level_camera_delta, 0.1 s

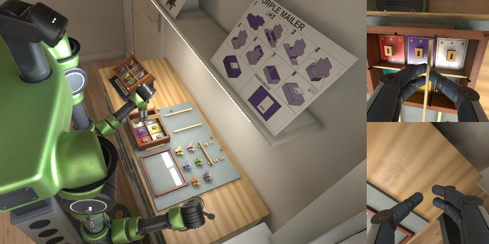R 155 1073 389, 0 100 1, -33 1 -94, 14, tips 0 -16 146, 12 15 147, -12 15 147. L -119 1078 956, 3 99 -14, -39 14 91, 0, tips 0 8 145, 12 -7 146, -12 -7 147. Base. Camera 1982, 8 75 66, 99 -11 0

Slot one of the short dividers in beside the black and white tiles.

R500500500500500500499t500500500i500500500m500499500 L491503503501496501500t500479488i500516493m500519490 B500500500
